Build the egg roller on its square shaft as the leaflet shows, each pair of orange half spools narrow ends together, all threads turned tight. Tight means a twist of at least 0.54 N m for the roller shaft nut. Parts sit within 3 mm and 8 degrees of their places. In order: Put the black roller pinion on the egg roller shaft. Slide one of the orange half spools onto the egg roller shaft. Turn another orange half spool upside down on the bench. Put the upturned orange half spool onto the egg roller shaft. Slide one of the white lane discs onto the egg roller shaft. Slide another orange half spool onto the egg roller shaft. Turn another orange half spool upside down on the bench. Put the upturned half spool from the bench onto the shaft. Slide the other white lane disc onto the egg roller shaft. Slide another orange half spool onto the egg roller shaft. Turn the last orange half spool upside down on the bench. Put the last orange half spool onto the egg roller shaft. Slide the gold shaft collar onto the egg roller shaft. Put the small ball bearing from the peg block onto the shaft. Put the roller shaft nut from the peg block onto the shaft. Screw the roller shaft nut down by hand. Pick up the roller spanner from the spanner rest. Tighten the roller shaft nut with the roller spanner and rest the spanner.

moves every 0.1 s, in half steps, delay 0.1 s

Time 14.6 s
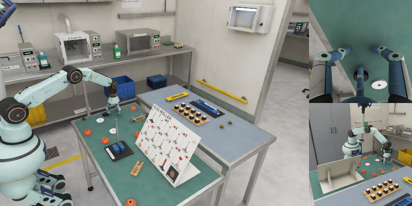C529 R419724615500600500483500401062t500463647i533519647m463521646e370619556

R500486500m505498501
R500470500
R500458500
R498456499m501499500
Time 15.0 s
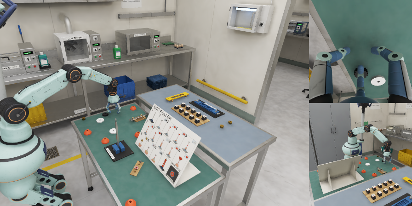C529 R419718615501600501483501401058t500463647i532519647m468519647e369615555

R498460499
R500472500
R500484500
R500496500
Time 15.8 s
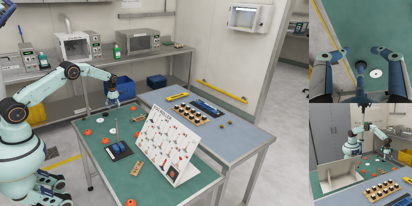C529 R418711614500600500483501402058t500463647i532519647m468518647e367610554

R434472490499508502500
R419476485499508502500
R441502489499506502500
R476528496
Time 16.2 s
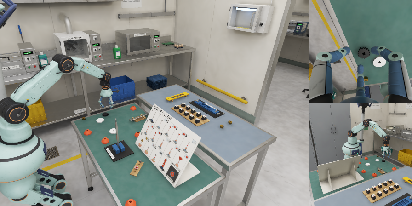C529 R404707612500600500477500403058t500463647i532519647m468518647e361598552

R496528500
hold
R500500500
hold
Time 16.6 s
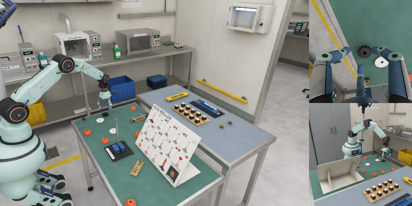C529 R403711612500600500477500403058t500463647i532519647m468518647e361600553

hold
R496512494500504500500
R492524488501506498500
R489538482501506498500
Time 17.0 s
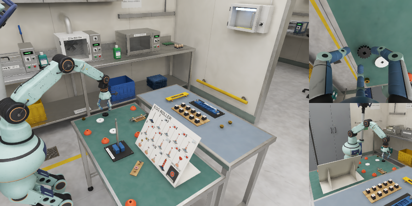C529 R403713611500600500475500403058t500463647i532519647m468518647e361600553

R488546479500508500500
R491540485
R497530492
R499516497
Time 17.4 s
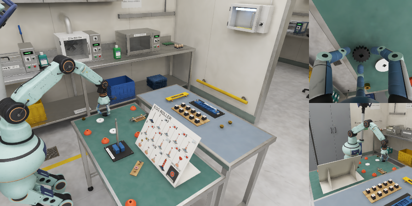C529 R401722608500600500471500404058t500463647i532519647m468518647e362602554

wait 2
R500500500
R500504500
R500506500
R502508501
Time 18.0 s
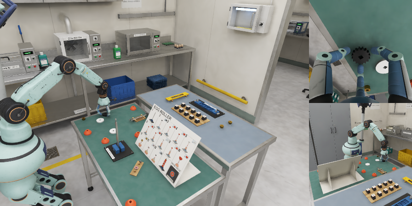C529 R401723607500600500472500404058t500463647i532519647m468518647e363603554

R500510500
R500510500
R500510500
hold
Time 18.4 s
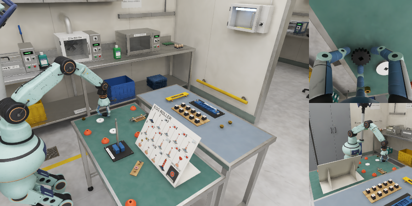C529 R401724608500600500472500404058t500463647i532519646m468518646e363604554

R500510500
hold
Rt500506500i496498501m504498501
R500508500
Rt500506499i496498500
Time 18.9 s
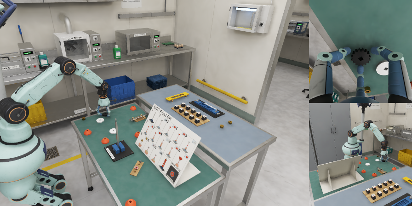C529 R401724607500600500471500404054t500467647i531518647m468518647e363604554

Rt500506500i495497500m505498500
Rt500505500i495497500m505497500
Rt500505500i495497500
Rt500501500i495497500
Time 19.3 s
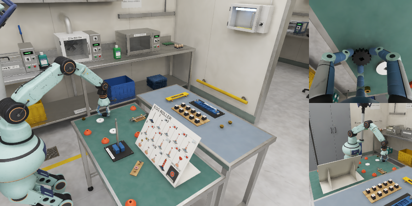C529 R401724607500600500471500404046t500473647i527516647m470517647e363604554

Rt500503499i496498499m504498499
Rt500506497i492495497m509495497
R500508500t500510496i488493495m513493496
Ri489493496
hold
R502508501m511494497
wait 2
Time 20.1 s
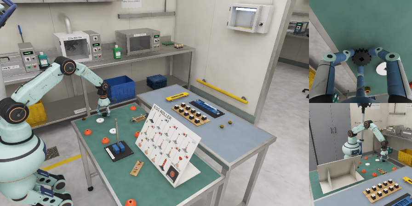C529 R401724607500600500471500404043t500474646i526515646m471517646e363604554

R500498500
R501482498
R504452491
R506426477
R518418447500502500500
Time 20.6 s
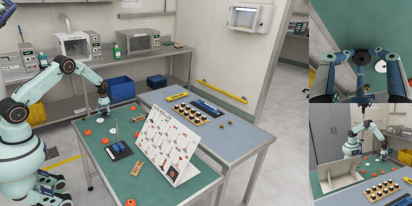C529 R401717606500600500472500404043t500474646i526515646m472517646e361597550

R527428418
R534432401499504502500
R534438397
R535440393497504501500
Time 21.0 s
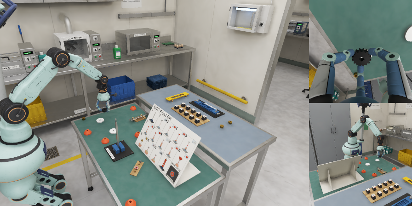C529 R407702588500600501469501405043t500474646i526515646m472517646e361582536

R535442395497506501500
R537440394497506501500
R536440396497506501500
R535440395497508501500
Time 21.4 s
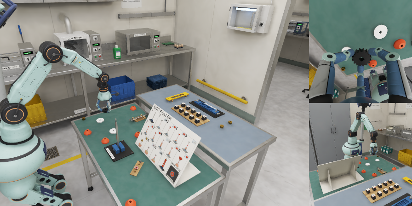C529 R415689566499600500466500406043t500474646i526515646m472517646e359572523

R535440395498508499500
R535442395498508499500
R536440396498510499500
R536440396497510501500
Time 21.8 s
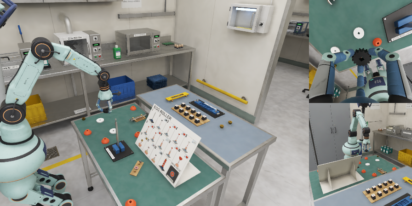C529 R423676543500600500460500408043t500474646i526515646m472517646e355566511

R535440395497510501500
R535442395498510499500
R535444395498508499500
R536460396498506499500
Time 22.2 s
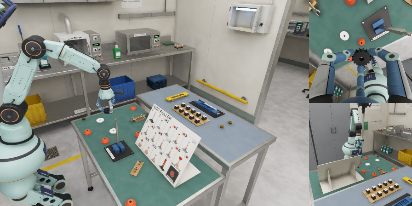C529 R430663520500600500453500412043t500474646i526515646m472517646e353563503

R535478399498506499500
R528496420
R518506451
R507506479
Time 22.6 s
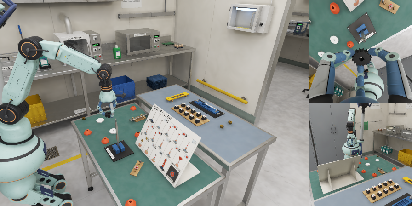C529 R437659501500600501450501413043t500474646i526515646m472517646e356564498

R502502495
R500500500
Ri489495496m511493496
hold
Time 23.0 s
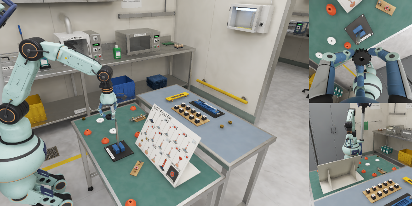C529 R437659499500600500450500413043t500474646i526515646m472517646e356564498

hold
hold
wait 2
R515504505500502500500
R531506510502504501500
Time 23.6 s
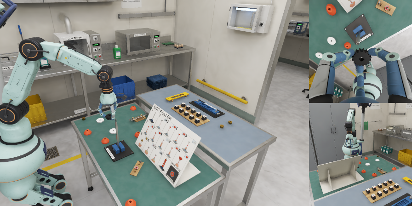C529 R438659500501600500450500413043t500474646i526516646m471516646e357564498

R536510512502504501500
R531512510500504500500
R517508506
R506502501
